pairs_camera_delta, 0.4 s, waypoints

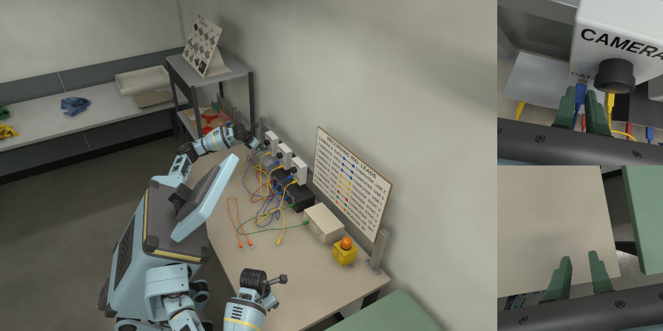R 88 501 1232, 35 62 70, 45 55 -71, 25. L 81 -100 1937, 61 39 69, 45 54 -71, 15. Base. Camera 1310, -4 -78 -63

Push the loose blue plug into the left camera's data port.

R: position x=+1 y=+0 z=+1 rotation rx=+0.0 ry=+0.0 rz=+0.0 | L: position x=+9 y=-2 z=+5 rotation rx=+0.8 ry=+0.9 rz=-1.2 grip=-15 | base forward=+0 left=+0 turn_left=+0.0
